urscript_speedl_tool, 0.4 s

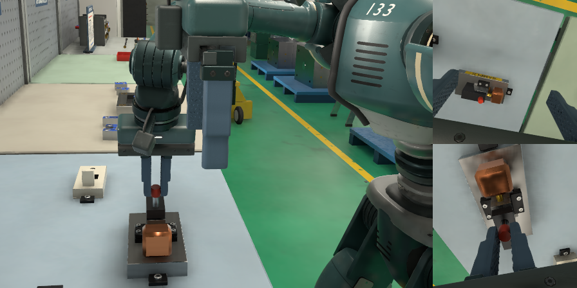R -85 305 756, -4 97 25, -99 0 -14, 15. L -6 129 455, 0 100 0, 16 0 -99, 110. Base. Camera 423, 1 29 96, 100 -3 0

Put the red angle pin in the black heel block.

speedl(in_tool([0.000, 0.000, 0.023, 0.00, 0.00, 0.00]), a=5) # right
rq_move(255) # right
speedl(in_tool([0.000, 0.000, 0.000, 0.00, 0.00, 0.00]), a=5) # left
rq_move(0) # left
set_base([0.000, 0.000, 0.000])
